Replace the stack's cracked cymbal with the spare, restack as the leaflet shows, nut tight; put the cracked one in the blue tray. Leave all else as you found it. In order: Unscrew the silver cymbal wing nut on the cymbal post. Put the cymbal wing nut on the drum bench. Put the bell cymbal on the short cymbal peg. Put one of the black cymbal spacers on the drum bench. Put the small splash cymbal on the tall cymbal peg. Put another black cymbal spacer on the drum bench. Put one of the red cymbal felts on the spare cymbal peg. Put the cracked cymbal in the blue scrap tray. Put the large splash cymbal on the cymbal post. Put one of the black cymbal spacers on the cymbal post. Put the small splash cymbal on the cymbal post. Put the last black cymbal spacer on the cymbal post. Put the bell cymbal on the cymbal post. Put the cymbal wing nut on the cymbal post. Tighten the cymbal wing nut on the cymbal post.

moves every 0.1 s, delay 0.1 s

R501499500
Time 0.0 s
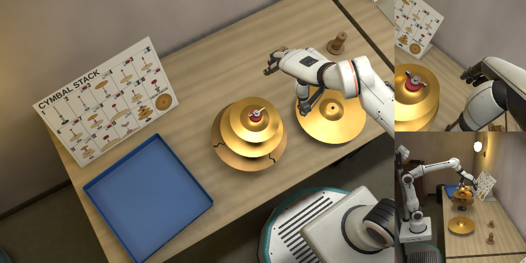C569 R564756380500600499445501584136t521485675i530648677m506649678r482650673l460647646e655716282

Ri499500500m500498500
Ri497500500m500473498r500485502l500497502
Ri494500500m501437479r501441491l502469509
Ri493500499m502424446r502417458l509424494
Rm503448440r503433425l510416454
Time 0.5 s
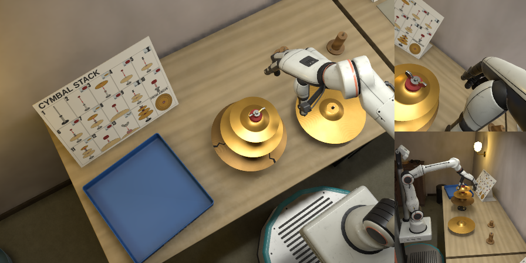C569 R564756380500600499445501584125t521485675i526648677m506614673r482623674l461636651e655716282

Rm502480459r502472437l506449436
Rm501496485r501496469l501488453
Rm500499492r501500493l500501483
Ri500501500m500500494r501500497l501501493
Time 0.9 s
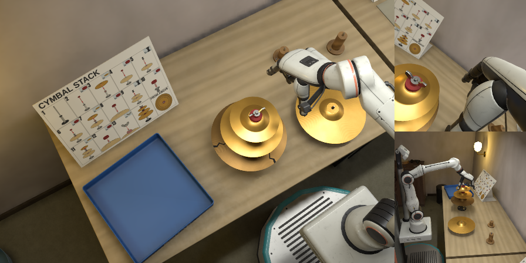C569 R564756380500600499446501584097t521484675i522643678m509562612r485557597l469554592e655716282

R495497496500497500500t500506501i500496500r500500498l501501495
R487492489500494500500t500511501i500490500
R477486480500490500500t500514501i500488500
R468481474500486500500t500513500i500489500
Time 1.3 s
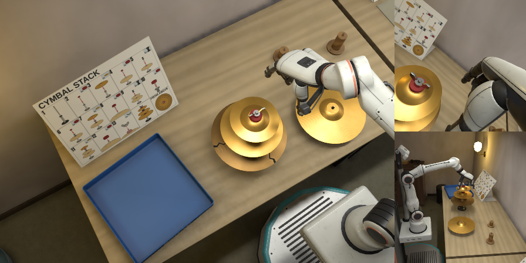C569 R561755378501600499442501581087t522491676i522637678m509562606r486557594l470555585e654716282

R467480473500485500500t500512500i500488500
R469481475499485501500t500512500i500489500
R476485480499489501500t500512500i500489500
R484490487499493501500t500511500i500488500
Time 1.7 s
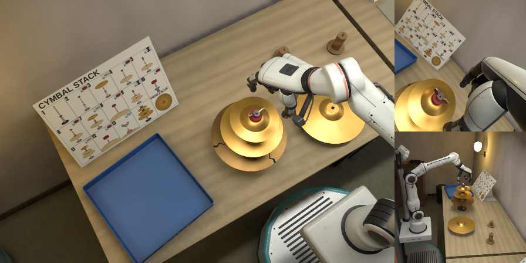C569 R547747367501600500426501567063t522508677i522621678m509562606r486557594l470555585e651715287

R492495493499496501500t500510500i500488500
R498498498499498501500t500510500i500495500
Rt500510500i500495500
R502499500t500502500i500494499m500500499r500500499
